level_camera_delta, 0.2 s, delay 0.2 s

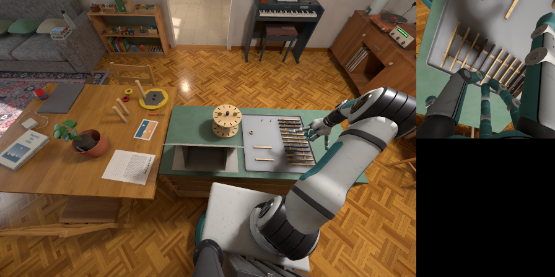R 594 776 477, -14 99 3, 43 3 90, 13, tips 0 -15 147, 111 -36 130, 8 12 147, -9 12 146, -110 -35 132. Base. Camera 935, 0 86 51, 100 0 0

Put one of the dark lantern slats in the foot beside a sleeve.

R584567472506461500501t500500500i502499498m500500500r500500500l497499497
